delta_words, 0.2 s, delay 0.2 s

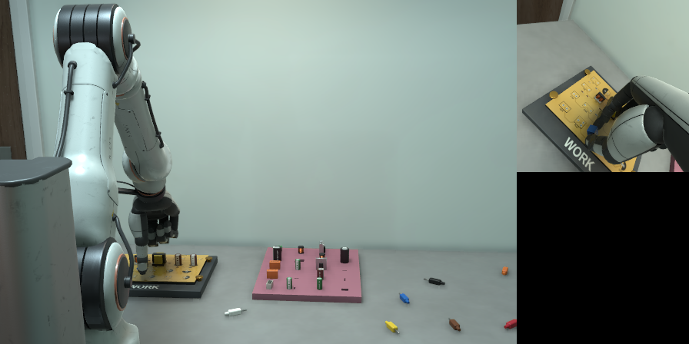R -274 529 1368, 0 100 -8, -12 8 99, 1, tips 32 47 177, 30 81 179, 8 57 91, -14 53 83, -30 54 77. Base. Camera 593, -1 23 97, 100 3 0

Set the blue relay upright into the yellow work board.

R right 2 down 3 tipaway 1 cw 1 tipleft 12 close 1t500503499i500497499m500500500r499500500l501500500 B500500500
